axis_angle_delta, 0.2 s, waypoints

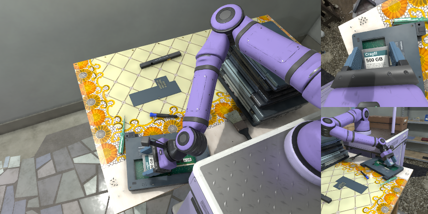R 453 391 69, 18 69 -70, 97 -25 0, 69. Camera 214 471 798, 50 -24 -83, -39 -92 4

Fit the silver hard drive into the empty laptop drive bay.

position: -0.1 -0.1 0.0; rotation: -0.87 0.05 -0.48 0.1; gripper: 6.0
